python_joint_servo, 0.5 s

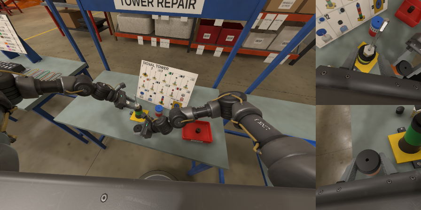R joints 69 10 -111 104 -14 -29 78, 411 141 65, 17 75 -64, 98 -21 1, 55. L joints 89 48 -114 105 -25 6 73, 547 179 138, 21 -65 -73, -95 -30 0, 50. Torso joints 778. Base. Camera 127 3 667, 62 3 -78, 5 -100 0
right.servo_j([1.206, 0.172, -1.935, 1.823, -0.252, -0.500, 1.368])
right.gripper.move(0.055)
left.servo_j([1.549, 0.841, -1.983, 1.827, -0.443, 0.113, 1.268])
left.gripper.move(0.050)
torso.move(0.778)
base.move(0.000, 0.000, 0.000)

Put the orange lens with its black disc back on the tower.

right.servo_j([1.448, 0.169, -1.823, 1.944, -0.468, -0.454, 1.667])
right.gripper.move(0.045)
left.servo_j([1.680, 0.827, -2.034, 1.609, -0.620, 0.320, 1.194])
torso.move(0.775)
